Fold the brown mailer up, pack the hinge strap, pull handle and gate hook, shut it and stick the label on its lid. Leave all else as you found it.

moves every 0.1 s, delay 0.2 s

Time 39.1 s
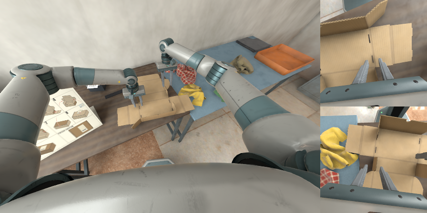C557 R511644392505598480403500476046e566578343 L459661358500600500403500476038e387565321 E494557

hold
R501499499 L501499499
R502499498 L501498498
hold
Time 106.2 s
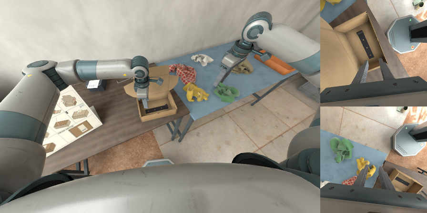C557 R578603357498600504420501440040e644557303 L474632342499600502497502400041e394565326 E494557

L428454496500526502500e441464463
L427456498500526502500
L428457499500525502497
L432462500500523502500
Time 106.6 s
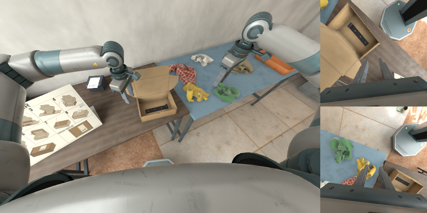C557 R578603357498600504420501440040e644557303 L453617341498600503469503405041e375554316 E494557

L440467500500519501500
L459477500500513501500
L477487500
hold
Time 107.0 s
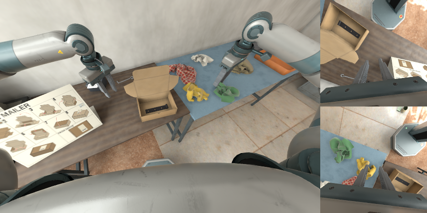C557 R578603357498600504420501440040e644557303 L432605342498600504447502415038e359545302 E494557

hold
hold
hold
hold
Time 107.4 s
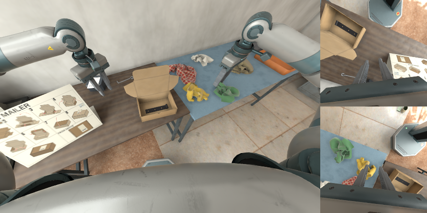C557 R578603357498600504420501440040e644557303 L428603342497600504443502418038e356544299 E494557

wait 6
L500500499
hold
hold
R500497499e498497502 L500498498
R500492499e498492502 L500493498
R500485499e499484502 L500485498e500484501
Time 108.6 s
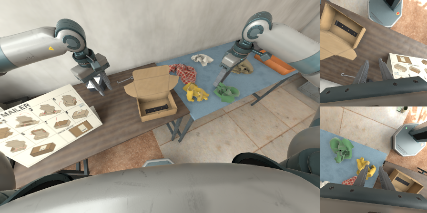C557 R578603357498600504420501440040e644557303 L428603342497600504443502418038e356544299 E494557

R499477499e499479502 L500477499e501479501
R499469499e498474503 L500469499e501473501
R500465499e498470503 L500465499e501470501
R500469499e498472502 L500469499e501472501
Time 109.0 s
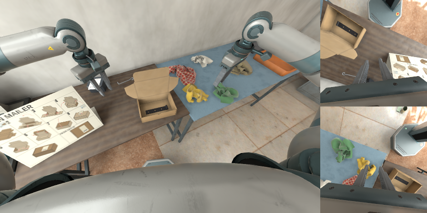C557 R578603357498600504420501440040e644557303 L429603342497600504443502418038e356544299 E494557

R500471498e499472502 L499470499e500472501
R500475498e498476502 L499475499e500476501
R499473499e498474502 L499473499e500474501
R499471499e498473502 L500471498e501473501
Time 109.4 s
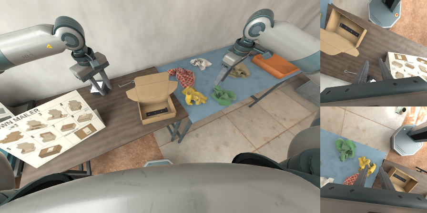C557 R578601357498600504420501440040e644557303 L429602342497600504443502418038e356544299 E494557

R499469499e498470502 L500469498e501471501
R500468498e498469501 L500468498e500470501
R500467498e499469502 L500468499e500469501
R500471499e498473502 L500472499e501473501
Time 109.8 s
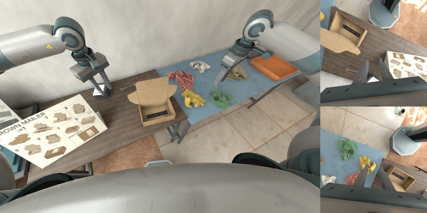C557 R578602357498600504420501440040e644557303 L429602342497600504443502418038e356544299 E494557

R499475499e498474501 L500476499e500475501
R499482499e499479501 L500482499e500480501
R499489499
hold
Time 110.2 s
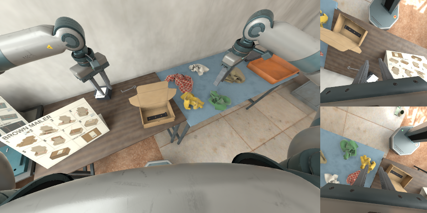C557 R578602357498600504420501440040e644557303 L429603342497600504443502418038e356544299 E494557

hold
L499498499
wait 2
B501500500
B507500500
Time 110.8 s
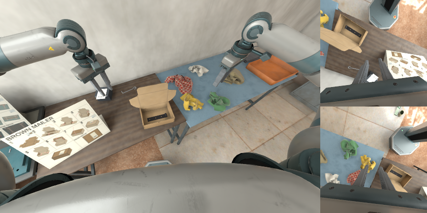C557 R578603357498600504420501440040e644556303 L429604342497600504443502418038e356544299 E494557

B518500499
B530500499
B539501498
B544501498
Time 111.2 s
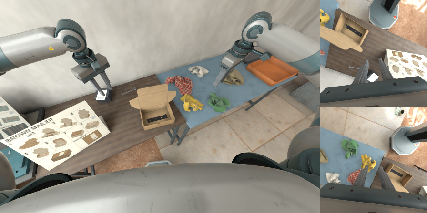C557 R578603358498600505420502440040e644556304 L428603343497600505443502418038e356544300 E494557

B546501498
B544500499
B539500498
B530500498
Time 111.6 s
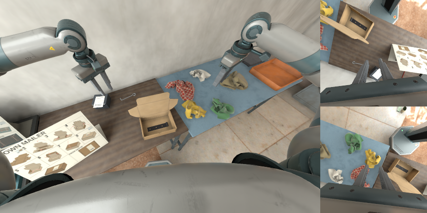C557 R578604357498600504420501440040e644556300 L429604342497600504443501418038e356544295 E494557

B519500499
hold
hold
hold
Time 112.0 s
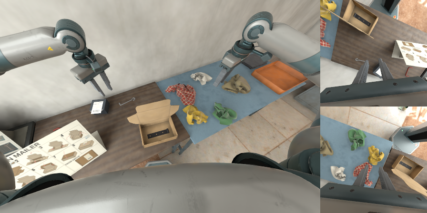C557 R578603356498600504420501440040e645556301 L429604341497600504443501418038e356543296 E494557

hold
hold
hold
hold
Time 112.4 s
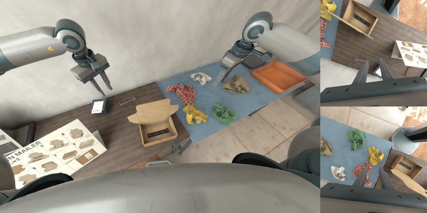C557 R578603357498600505420502440040e644556304 L428603342497600504443502418038e356544300 E494557

hold
hold
hold
hold
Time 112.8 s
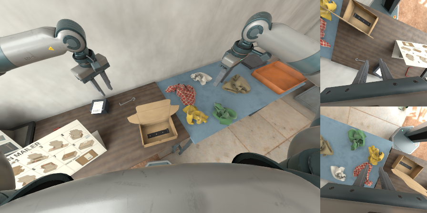C557 R578603357498600504420501440040e644556303 L429604342497600504443502418038e356544298 E494557

hold
L497501499
L482510496500501500500
L464521492500502500500
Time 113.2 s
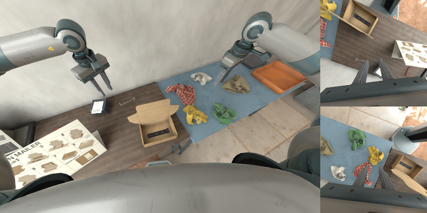C557 R578603357498600504420501440040e644556303 L428603342497600504443502418038e356544299 E494557

L447532488500503500500
L436539486499504499500
L432542486499504499500
L430543486499504500500
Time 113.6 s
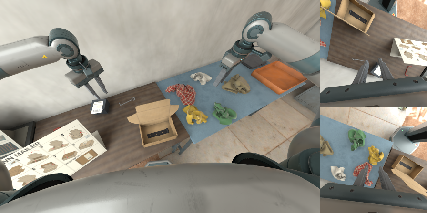C557 R578603357498600504420501440040e644556303 L418610340497600504442502419038e350547292 E494557

L430543486500504500500e475511446
L431543486500504500500e479508449
L431542486500504500500
L431542486500504500500
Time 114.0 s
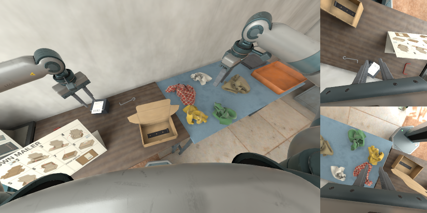C557 R578603357498600504420501440040e645556303 L396624336499600503438501422038e341552274 E494557

L430543486500504500500
L430543486500505500503
L430542486500505501500
L431542486500504501500
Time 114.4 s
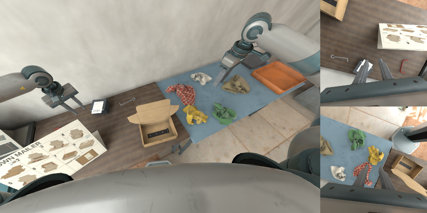C557 R578604357498600504420501440040e644556303 L374638332500600502434501424039e335555259 E494557

L431542486500504501500
L431542486499504500500
L430542486499504500500
L431542486500504500500
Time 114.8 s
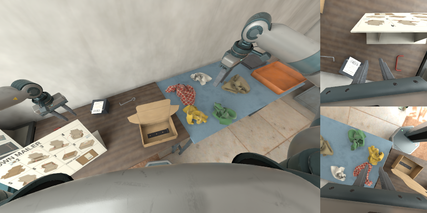C557 R578604357498600504420501440040e645556303 L353652328500600501431501428041e333556250 E494557

L431542486500504501500e502510504
L431543486500504501500e503512510
L433544487500505501500
L437545488500504501500
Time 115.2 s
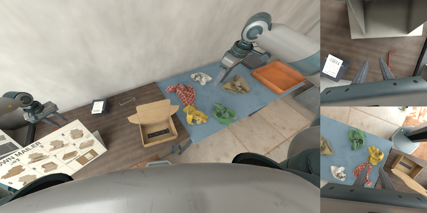C557 R578604357498600505420501440040e645556303 L331666324501600500428501431041e333559248 E494557

L449544490500503501500
L464541493500502501500
L480529496
L491516498
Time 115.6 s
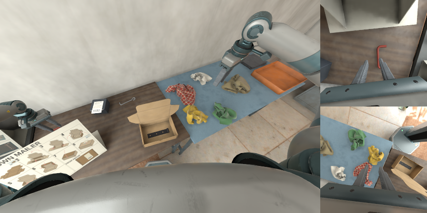C557 R578603357498600505420501440040e645556303 L311680321501600500425500434041e335564253 E494557

hold
hold
hold
hold
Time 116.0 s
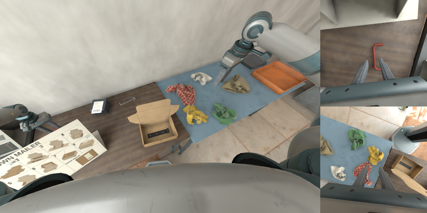C557 R578603357498600504420501440040e645556303 L308686320500600500424500435041e337569256 E494557

hold
hold
L502498499
L503498500
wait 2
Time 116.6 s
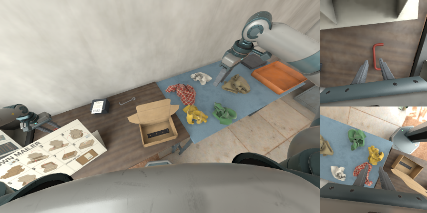C557 R578603357498600504420501440040e645556303 L308686320500600500424500435041e337569257 E494557

hold
hold
L500510498500504500500
L500522497500508500500
L500530497500508500500
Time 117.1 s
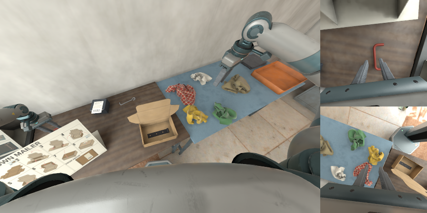C557 R578603357498600504420501440040e645556303 L308686320500600500424500435041e337569257 E494557

L499530498500507500500
L500525498
L500519498
L501512499
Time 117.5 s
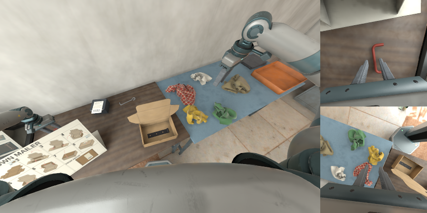C557 R578603357498600504420501440040e645556303 L308694320500600499420500440041e339575260 E494557

hold
hold
L501499499501500500460
L501499499
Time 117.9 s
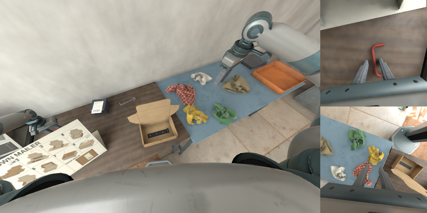C557 R578603357498600504420501440040e645556303 L308699320500600499419500442041e341579262 E494557

hold
hold
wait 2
L506481501500501500500
L514464503500503500500
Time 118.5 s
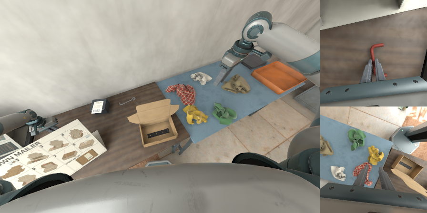C557 R578603357498600504420501440040e645556303 L308699320500600500419500442011e341579262 E494557

L532455507500510501500
L553457511500518500500
L570465515500525500500
L577470517500528500500e497484501
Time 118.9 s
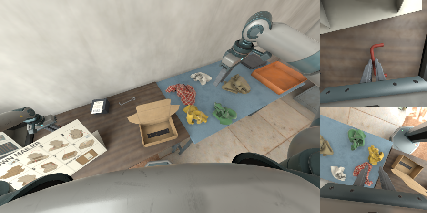C557 R578603357498600504420501440040e645556303 L311692321500600500417500445011e338573258 E494557

L580474518500529499500e500489509
L581475518500529499500e502492513
L582477515500528499500e503495515
L583478511500528500500
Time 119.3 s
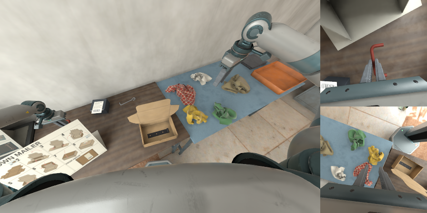C557 R578603357498600504420501440040e645556303 L333683326499600500405499470011e336566256 E494557

L584480505500528500500
L585482499500529499500
L585485492500529499500
L584488485500529499500
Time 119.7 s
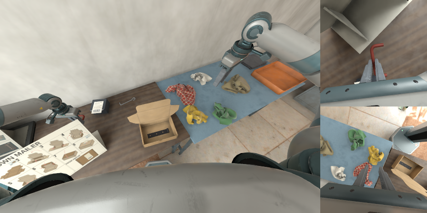C557 R578603357498600504420501440040e645556303 L359676330499600500400499501011e337565260 E494557

L582492477500529500500e510507524
L581494471500528500500
L580496467500528499500
L579497465499528499500
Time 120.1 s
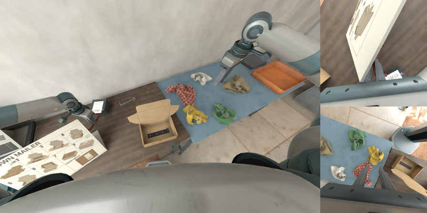C557 R578603357498600504420501440040e644556303 L386672327499600500405499532011e339567266 E494557

L578498463499529499500
L578498463499529500500
L578498463500529500500
L579497464500528500500e541527550
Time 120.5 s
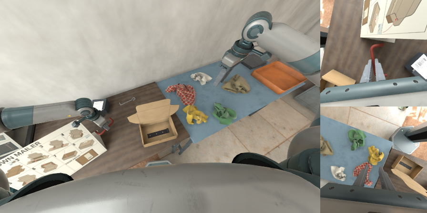C557 R578603357498600504420501440040e644556303 L411671317500600500420500560011e344571275 E494557

L579498466500528499500e550527554
L580498468500529499500
L581500475499529499500
L583501482499527500500
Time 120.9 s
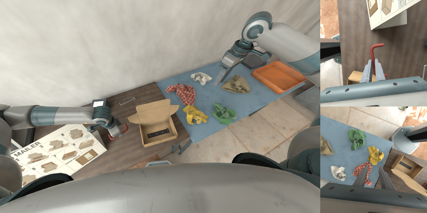C557 R578603357498600504420501440040e644556303 L435671306499600500442499582011e356580290 E494557

L584503493500520500500
L584504502
L583505513
L580506520
